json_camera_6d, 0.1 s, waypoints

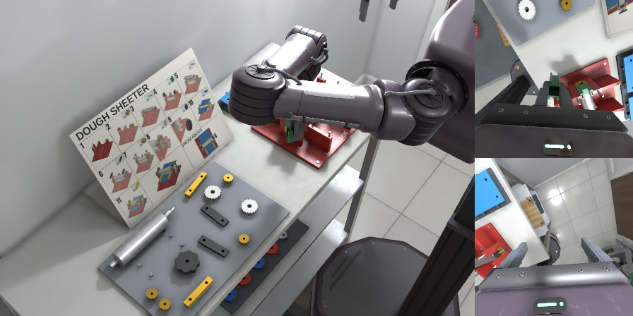R 432 -453 1647, 1 63 77, 86 -40 32, 110. L 152 -70 1402, 0 63 77, -34 -73 60, 19. Base. Camera 1206, 0 -63 -77
{"right": {"position": [0.432, -0.453, 1.647], "rotation": [-0.514, -0.662, 0.546, 0.858, -0.402, 0.320], "gripper": 0.110}, "left": {"position": [0.152, -0.070, 1.402], "rotation": [-0.940, 0.266, -0.214, -0.341, -0.727, 0.595], "gripper": 0.019}, "base": [0.000, 0.000, 0.000]}

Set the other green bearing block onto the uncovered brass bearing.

{"right": {"position": [0.433, -0.454, 1.647], "rotation": [-0.514, -0.662, 0.546, 0.858, -0.402, 0.320], "gripper": 0.110}, "left": {"position": [0.195, -0.148, 1.436], "rotation": [-1.000, 0.003, 0.000, -0.002, -0.776, 0.631], "gripper": 0.000}, "base": [0.000, 0.000, 0.000]}
